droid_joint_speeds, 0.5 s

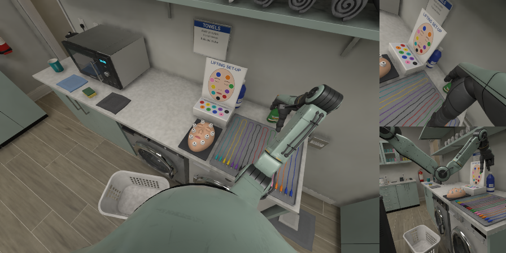R joints 40 40 95 24 -104 -28, 629 -342 282, 0 0 -100, 100 0 0, 81, tips 20 -13 147, 20 121 150, 8 53 90, -13 48 80. Torso joints 770. Base. Camera 105 7 842, 60 7 -80, 11 -99 0

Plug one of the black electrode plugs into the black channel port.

[-0.01, 0.00, 0.00, 0.00, 0.00, 0.00, 0.30, 0.000, 0.000, 0.000, 0.000, 0.000, 0.000, 0.000, 0.000, 0.000, 0.000, 0.000, 0.000, 0.000, 0.010, 0.000, -0.065]
